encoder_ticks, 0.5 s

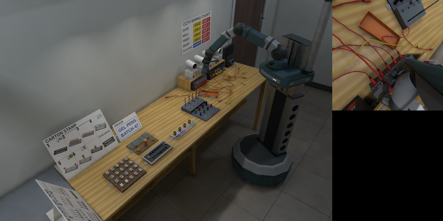R joints 59 63 77 27 -93, 350 -546 125, -41 -49 -77, 73 33 -59, 1, tips 20 35 106, 19 57 108, 6 45 63. Torso joints 778. Base. Camera 1374 1298 1243, -25 -77 -59, -93 35 -6
2717,2763,2922,2358,994,1,20,35,106,19,57,108,6,45,63,778,0,0,2048

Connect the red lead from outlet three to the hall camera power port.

2719,2788,2860,2395,993,0,20,41,103,20,50,103,6,44,63,778,0,0,2048
